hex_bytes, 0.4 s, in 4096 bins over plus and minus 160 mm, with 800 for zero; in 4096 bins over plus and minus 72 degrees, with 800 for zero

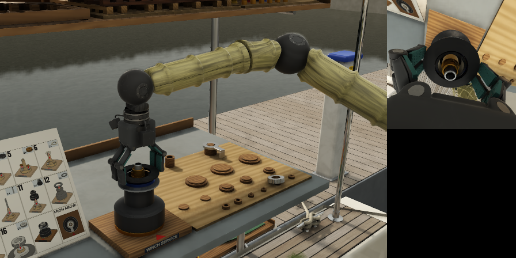R -135 514 1062, 0 100 0, 75 0 66, 105. Camera 684, 0 34 94, 100 -1 0

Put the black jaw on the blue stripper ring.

7FF7FF84E8008008001AD
